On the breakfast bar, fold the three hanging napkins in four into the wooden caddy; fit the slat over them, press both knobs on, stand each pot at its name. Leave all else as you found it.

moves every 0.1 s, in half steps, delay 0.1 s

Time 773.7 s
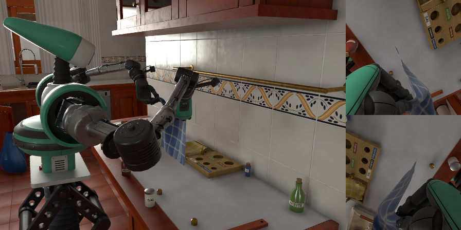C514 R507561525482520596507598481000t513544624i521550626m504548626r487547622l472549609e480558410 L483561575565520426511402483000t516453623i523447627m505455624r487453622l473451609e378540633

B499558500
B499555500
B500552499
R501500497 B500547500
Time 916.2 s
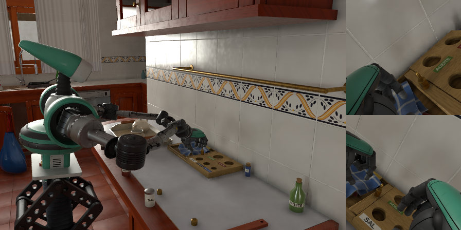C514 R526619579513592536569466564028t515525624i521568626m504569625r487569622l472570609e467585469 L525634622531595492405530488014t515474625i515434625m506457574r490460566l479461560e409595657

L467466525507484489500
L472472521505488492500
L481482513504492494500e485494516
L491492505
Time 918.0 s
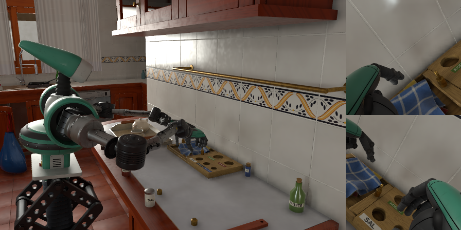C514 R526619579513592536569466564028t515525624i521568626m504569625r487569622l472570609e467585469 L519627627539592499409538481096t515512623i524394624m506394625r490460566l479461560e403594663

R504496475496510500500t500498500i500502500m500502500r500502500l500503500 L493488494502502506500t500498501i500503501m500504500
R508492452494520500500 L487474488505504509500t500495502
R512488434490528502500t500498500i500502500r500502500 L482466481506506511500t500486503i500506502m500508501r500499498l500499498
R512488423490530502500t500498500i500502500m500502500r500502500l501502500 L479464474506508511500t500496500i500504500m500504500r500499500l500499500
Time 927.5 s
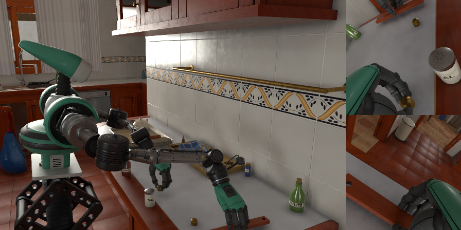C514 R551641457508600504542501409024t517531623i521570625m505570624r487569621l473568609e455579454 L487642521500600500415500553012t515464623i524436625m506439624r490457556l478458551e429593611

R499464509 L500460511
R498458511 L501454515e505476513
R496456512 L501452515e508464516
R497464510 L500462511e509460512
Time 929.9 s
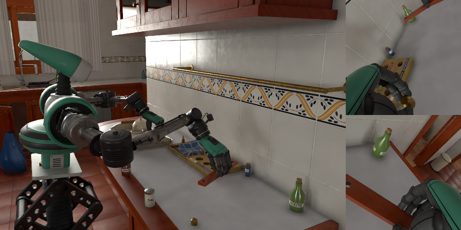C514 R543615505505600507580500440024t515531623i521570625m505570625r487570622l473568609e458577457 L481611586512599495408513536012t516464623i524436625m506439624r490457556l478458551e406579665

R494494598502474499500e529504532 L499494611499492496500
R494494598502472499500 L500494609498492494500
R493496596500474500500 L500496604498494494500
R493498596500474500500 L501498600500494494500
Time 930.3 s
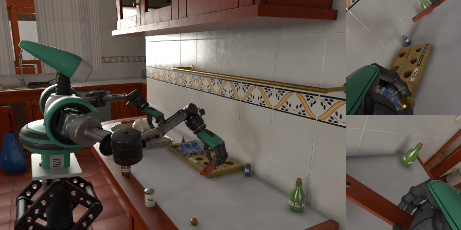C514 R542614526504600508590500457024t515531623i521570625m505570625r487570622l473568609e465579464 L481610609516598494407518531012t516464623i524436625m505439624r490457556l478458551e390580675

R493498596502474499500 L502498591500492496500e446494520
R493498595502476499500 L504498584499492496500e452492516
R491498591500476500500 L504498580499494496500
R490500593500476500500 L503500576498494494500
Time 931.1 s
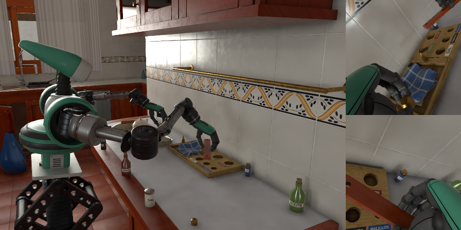C514 R538614566500600508600500492024t515531623i521570625m505570625r487570622l473568609e476583486 L483610644524597495406525522012t516464623i524436625m505439624r490457556l478458551e370579681

R489504598500474500500e516502565 L502502568500494494500
R489502596500474500500e512502566 L503502565500494494500
R488502594502476499500e507502566 L504500563499494496500
R487504592502476499500e505500566 L502502557499496496500
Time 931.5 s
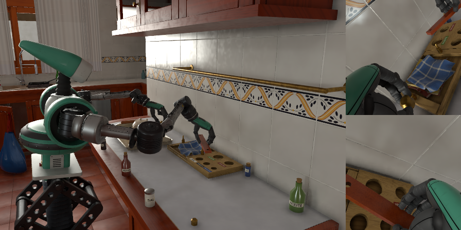C514 R536614586498600508599501511024t515531623i521570625m505570625r487570622l473568609e480583500 L483611658528596495406528518012t516464623i524436625m505439624r490457556l478458551e366579682

R489502590502478499500 L504504550499496496500
R489502585502478499500 L503504544501496497500
R490502581501480497500 L503500537501496497500
R488504577501482497500 L503500531
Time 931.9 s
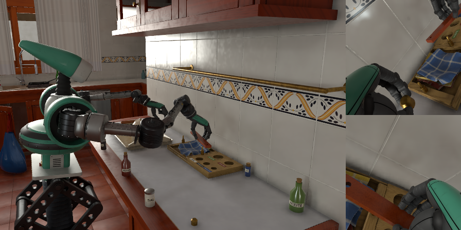C514 R534615605497600508596501527024t515531623i521570625m505570625r487570622l473568609e480583514 L484611668530595495406530515012t516464623i524436625m505439624r490457556l478458551e364580682

R489504573502484499500 L504502522
R489504568502486499500 L503502514
R490504564502488499500 L502502512
R488504560502488499500 L502500512
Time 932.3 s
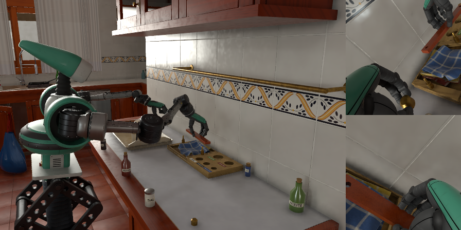C514 R532616620496600508593500538024t515531623i521570625m505570625r487570622l473568609e478582527 L485612673530595496406531515012t516464623i524436625m505439624r490457556l478458551e364580682

R489504557502490499500 L503500509
R489506555501490497500 L502500506
R489506551501490497500t503531486m500490497r500495499e483490547 L502502506
R490506547502492499500e482488543
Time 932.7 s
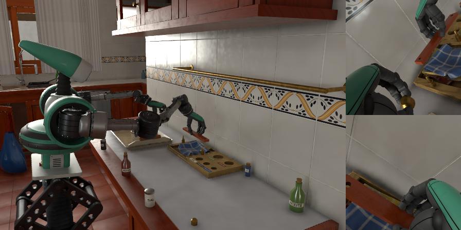C514 R529618632496600508589500545024t515531623i521570625m504570625r487570622l473568609e475582538 L486612675530595496406531515012t516464623i524436625m505439624r490457556l478458551e365581682

R494504534502496499500 L501500502
R495502521502496499500
hold
hold
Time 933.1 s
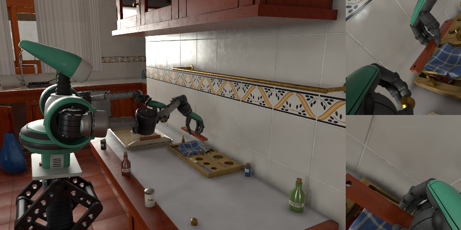C514 R528619639496599509588499548024t516531623i521570625m504570625r487570622l473568609e471580545 L486613675530595496406531515012t516464623i524436625m505439624r490457556l478458551e365581682

hold
R500500500
hold
R497502499
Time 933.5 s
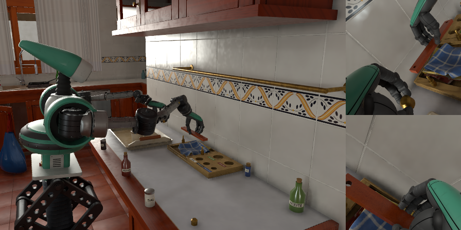C514 R528619639496599509588499548024t516531623i521570625m504570625r487570622l473568609e471580545 L486612675530595496406531515012t516464623i524436625m505439624r490457556l478458551e365581682

R497506497499502498500
R495512493497502499500
R492516490
R494518489497500499500
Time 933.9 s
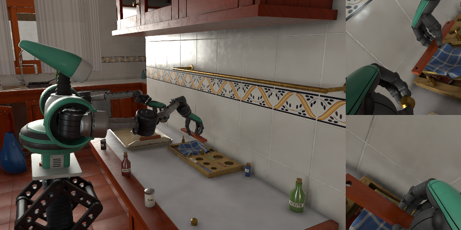C514 R527621638496600508588499547024t516531623i521570625m504570625r487570622l473568609e472581545 L486612675530595496406531515012t516464623i524436625m505439624r490457556l478458551e365581682

R495518493
R497514497
R497512499
R497512499
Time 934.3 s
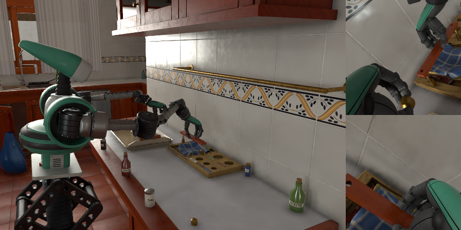C514 R527624637497600508588499547024t516531623i521570625m504570625r487570622l473568609e472583543 L486612675530595496406531515012t516464623i524436625m505439624r490457556l478458551e365581682

R497512499
hold
R499502498
hold
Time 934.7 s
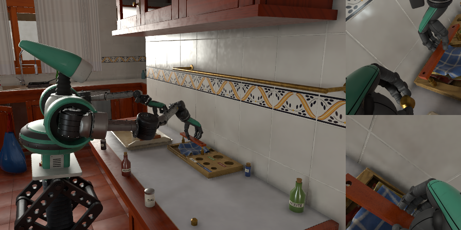C514 R526626637497600507588499548024t516531623i521570625m504570625r487570622l473568609e472584542 L486612675530595496406531515012t516464623i524436625m505439624r490457556l478458551e365581682

R500500500
hold
hold
R500500500
R499502498t501531486
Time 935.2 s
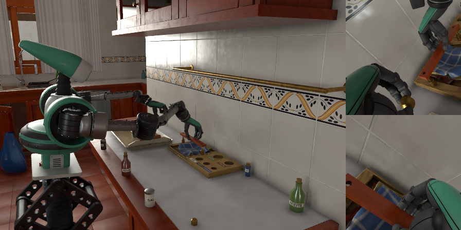C514 R526627637497600507588499548024t516531623i521570625m504570625r487570622l473568609e472584542 L486612675530595496406531515012t516464623i524436625m505439624r490457556l478458551e365581682

R499506498
R499506498
R500506500
R500506500
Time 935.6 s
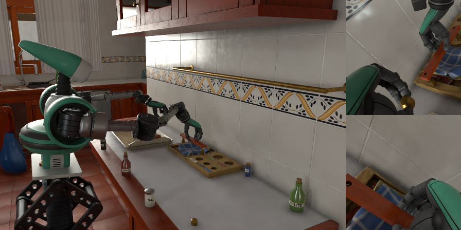C514 R526628636497600507588499548024t516531623i521570625m504570625r487570622l473568609e472585542 L486612675530595496406531515012t516464623i524436625m505439624r490457556l478458551e365581682

R500506500
R500504500
R498502501
hold
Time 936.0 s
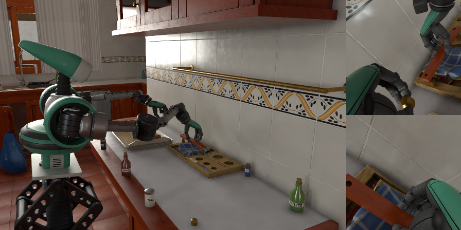C514 R526629636497600507588499547024t516531623i521570625m504570625r487570622l473568609e472585542 L486612675530595496406531515012t516464623i524436625m505439624r490457556l478458551e365581682

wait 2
R499502498
R499506498 Li497516494m501508496
R500510500
R500510500
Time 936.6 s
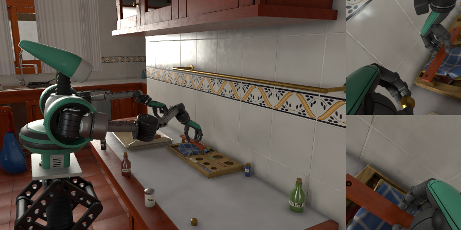C514 R526630636497600507588499548024t516531623i521570625m504570625r487570622l473568609e472586542 L486612675530595496406531515012t516464623i523436625m506439624r490457556l478458551e365581682

R500508500
R499508498
R500508500
R500506500
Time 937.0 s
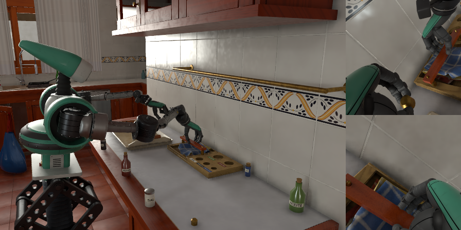C514 R526632636497600507588499547024t516531623i521570625m504570625r487570622l473568609e472587542 L486612675530595496406531515012t516465623i523436625m507439624r490457556l478458551e365581682

R500504500
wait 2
Rt500516495i500490498m500495499r500498500
Rt500499500i500499500m500499500r500499500
Ri500501500m500501500r500501500l500501500
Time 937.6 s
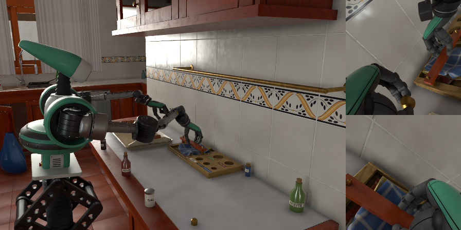C514 R526633637497600508588499548024t516531623i521570625m504570625r487570622l473568609e472587543 L486612675530595496406531515012t516465623i523436625m507439624r490457556l478458551e365581682

Rt500499500i500502500m500502500r500502500l500502500
Rt500499500i500502500m500503500r500503500l500503500
Rt500498500i500503500m500503500r500503500l500504500
R500498500t499490500i500506500m500506500r500506500l500509500
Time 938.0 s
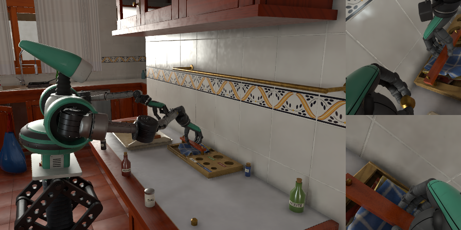C514 R526633636497600507588499547029t516528623i521572625m504572625r487572622l473570609e472587543 L486612675530595496406531515012t516465623i523436625m507439624r490457556l478458551e365581682

Rt499490501i500505500m500503500r500504500
Ri500502500
R500496500i500499500 Lt503477490i498516495m500507497
R500492500
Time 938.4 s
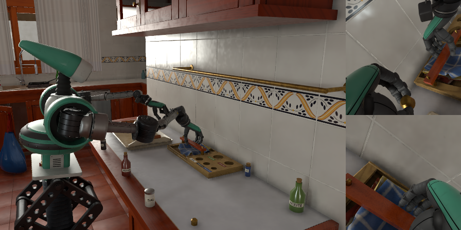C514 R526633637497600507588499547043t515519624i521577625m504577625r487577622l472578609e471587543 L486612675530595496406531515012t516465623i523436625m507439624r490457556l478458551e365581682

R499488498t500499500
R499480498
R500472500i500501500m500501500r501501499l500501500
R498470501
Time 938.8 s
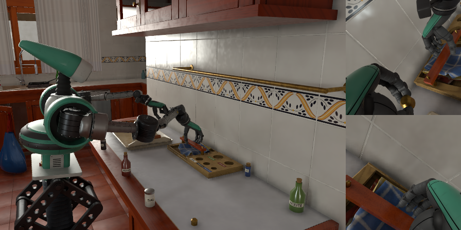C514 R526631636497600507588499547044t515517624i521576625m504576625r487577622l472579609e472587542 L486612675530595496406531515012t516464623i523436625m507438624r490457556l478458551e365581682

R497472499
R500472494501498497500 L502498499
R501470485503494497500e517490470 L505500496
R501472463508486493500 L512500493499498503500
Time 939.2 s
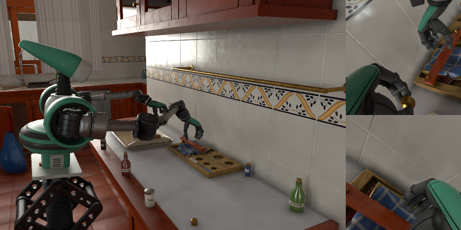C514 R526625636498600508588498548045t515517624i521577625m504577625r488578621l472579609e473584541 L486612675530595496406531515012t516464623i523436625m507438624r490457556l478458551e366581681

R502474444510480488500 L517500489500496504500
R502478431514476486500 L525500486500496506500e528492496
R499482430515472488500 L528502483501494508500
R495490436515472488500 L534504483502492510500
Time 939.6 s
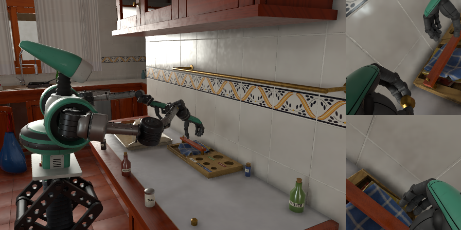C514 R527619626505599515580488558045t515517624i521577625m504577625r488578621l472579609e478586524 L490613673528596496405528513012t516464623i523436625m507438624r490457556l478458551e370581681

R491496441515472490500 L542510480502490512500t503476490i497517494m499508497
R489500442516472492500 L554512478501488515500
R492500443518472491500 L559514474502484516500t504473487i497519493m499510496
R491500446516472492500 L562516471502484516500t504470485i498521492m500512495
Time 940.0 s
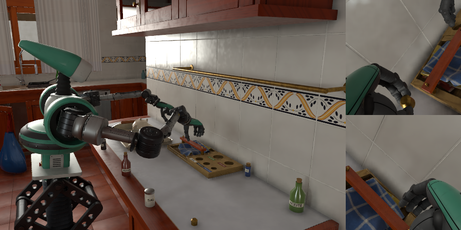C514 R525618614509596527566474571045t515517624i521577625m504577625r488578621l472579609e478590503 L498615670519598498402519506012t516464623i523435625m506439624r490457556l478458551e382580678

R491498452514476493500 L558516472502484516500t505468483i498522491m500513494
R491498465509484497500 L549518477499484515500
R494500477506492498500 L539518483500486513500i497522491
R497500486502496499500 L529518487500490513500
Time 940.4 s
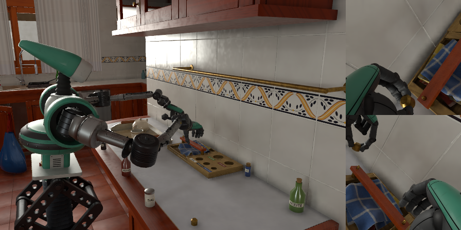C514 R524618605509592538552463577045t515517624i521577625m504577625r488578621l472579609e475592490 L510618664507600500400507495011t516463622i523435625m507439624r490457556l478458551e398579671

R497500493 L521518488500494511500t504469484
L514512491500496506500t504471486m499512495
R499498498 L507506495t503474488i496519493m499510496
R499498498 Lt503478491i497517494m500508497
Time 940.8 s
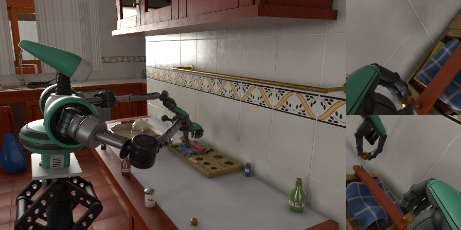C514 R523618603509592539550462578045t515517624i521577625m504577625r488578621l472579609e475592487 L514622662500600500401500489011t516463623i524436625m507439624r490457556l478458551e406578665

hold
Li498517494
hold
L500500500
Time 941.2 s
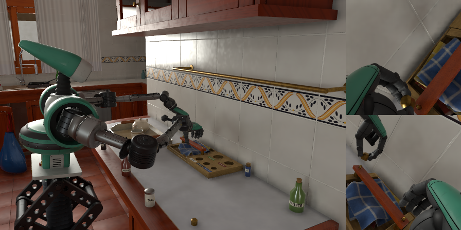C514 R523618603508592539550463578045t515517624i521577625m504577625r488578621l472579609e474591487 L514622662500600500401500489012t516464623i524436625m507439624r490457556l478458551e406578664

L498502501501500497500
L497506499502500493500
L496510500501498487500
L496512500501498485500
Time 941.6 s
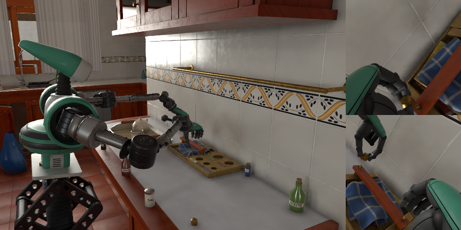C514 R523618603508592539550463578045t515517624i521577625m504577625r488578621l472579609e475591487 L514623662502600501401502489012t516464623i523435625m507439624r490457556l478458551e405579665

L496514500501500487500e478506517
L497512499500500489500
L498512501
L498510501
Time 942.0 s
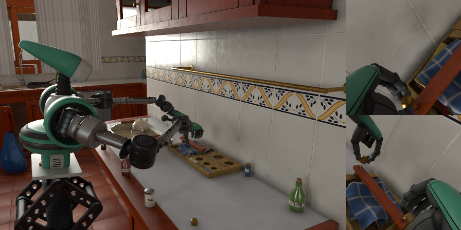C514 R523618603508592539550463578045t515517624i521577625m504577625r488578621l472579609e475592487 L514626662512599502401512489012t517464623i523435625m507439624r490457556l478458551e400581669

L500510500
L500508500
hold
hold
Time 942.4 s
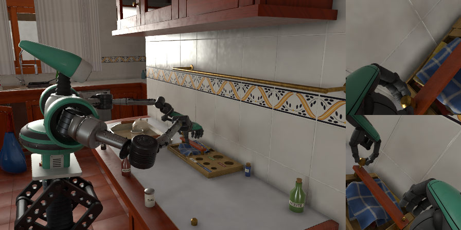C514 R523618603508592539550463578045t515517624i521577625m504577625r488578621l472579609e475592487 L514628662512599501401512488012t517464623i523435625m507439624r490457556l478458551e400582669

Lt501477490
L499500498
hold
hold
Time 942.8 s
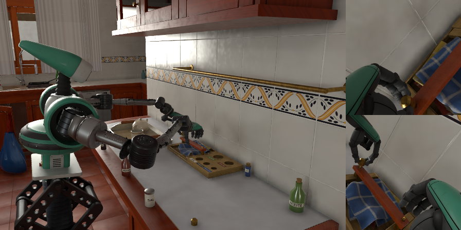C514 R523618603508592539550463578045t515517624i521577625m504577625r488578621l472579609e475592487 L514628662512599501401512488012t516464623i523436625m507439625r490457556l478458551e400582669

L500500500
L500502500
L500504500
L498506501
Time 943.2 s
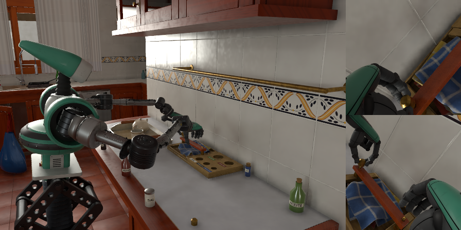C514 R523618603508592539550463578045t515517624i521577625m504577625r488578621l472579609e475592487 L514629662512599501401512488012t516464623i523436625m507439625r490457556l478458551e400582669

L498506501
L500506500
L500506500
L500506500
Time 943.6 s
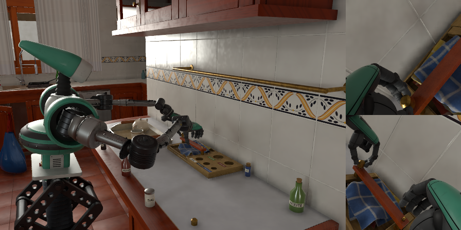C514 R523618603508592539550463578045t515517624i521577625m504577625r488578621l472579609e475592487 L514630662512599501401512488012t516464623i523436625m507439625r490457556l478458551e400583669

hold
hold
hold
L498502501
hold
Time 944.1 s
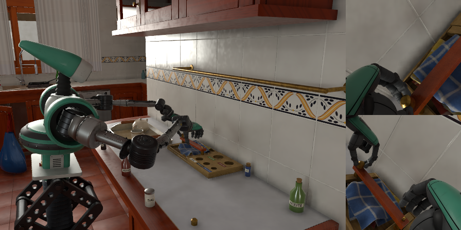C514 R523618603508592539550463578045t515517624i521577625m504577625r488578621l472579609e475592487 L514631661512599501401512489012t516464623i523436625m507439625r490457556l478458551e400583668

L498504501
L500504500
hold
Lt503474488i498518493m499510495
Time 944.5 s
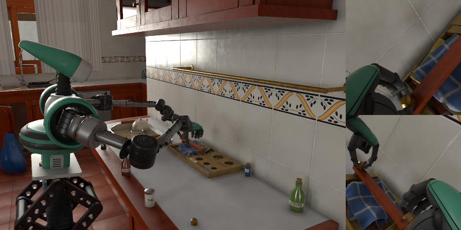C514 R523618602508592539550463578045t515517624i521577625m504577625r488578621l472579609e475592487 L514631661512599501401512488012t516464623i523436625m507439625r490457556l478458551e400583668

Lt504471486i498520493m499512494
Lt505468483i497522491m499514493
hold
L498504501
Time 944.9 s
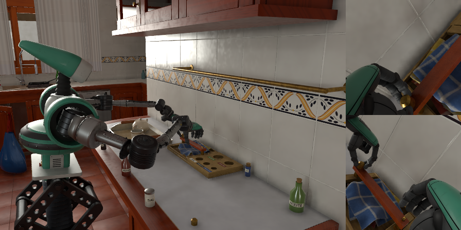C514 R523618603508592539550463578045t515517624i521577625m504577625r488578621l472579609e475592487 L514631662512599501401512488011t516463622i523436625m507439624r490457556l478458551e400583668

L500506500t504469484
L500508500
L500510500
hold
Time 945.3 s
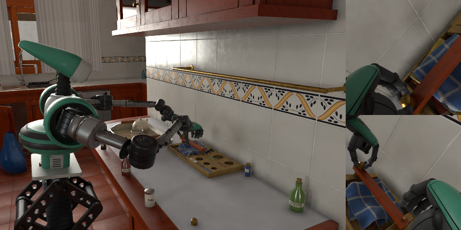C514 R523617602509592539550462578045t515517624i521577625m504577625r488578621l472579609e475592487 L514631662513599501401513488011t516463622i523435625m507439624r490457556l478458551e400583668

hold
L500512500
L500514500
hold
L500516500
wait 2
L500518500
L500520500
L500522500
hold
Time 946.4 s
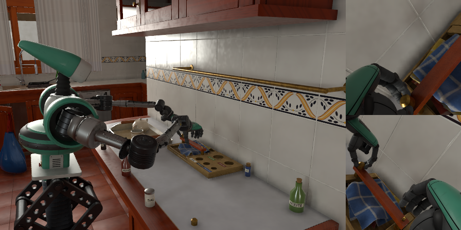C514 R523617602509592539550462578045t515517624i521577625m504577625r488578621l472579609e475592487 L514632662513599501402513488011t516463622i522435625m507439624r490457556l478458551e400584668

L500522500
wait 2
L500518500
L500514500
L500510500t503470485
L500506500
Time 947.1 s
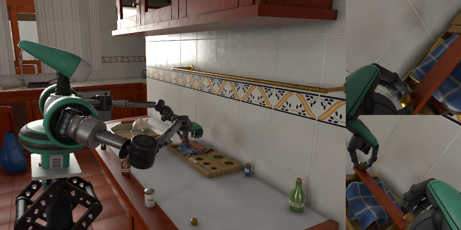C514 R523617602509592539550462578045t515517624i521577625m504577625r488578621l472579609e475592487 L514632661513599501402513488011t516463622i522435625m507439624r490457556l478458551e400584668

L500502500
L500500500
L500498500
hold
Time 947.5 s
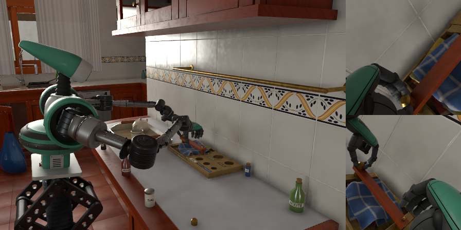C514 R523618602508592539550463578045t515517624i521577625m504577625r488578621l472579609e475592487 L514632661512599501401512488011t516463622i522435625m507439624r490457556l478458551e400584668

Lt501476489i498519493m499510495
Lt500480491i499517494m499508496
hold
Lm500509496
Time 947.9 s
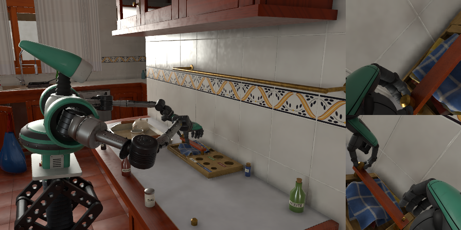C514 R523618603508592539550463578045t515517624i521577625m504577625r488578621l472579609e475592487 L514632661512599501401512489012t516463622i523435625m506439624r490457556l478458551e400584668

L500496500t501476489i497519493m500510495
Lt502472487i497520492m500512494
L498494501t503469485i496522492m500514494
L498492501
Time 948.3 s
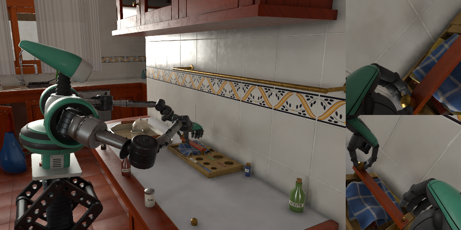C514 R523618603508592539550463578045t515517624i521577625m504577625r488578621l472579609e475592487 L514632661512599501401512488011t516464622i524435625m506439624r490457556l478458551e400584668

Lm499513494
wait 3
L498496501
L498500501t502476489i499517494m499511495
Lt500492497i500506498m500504498
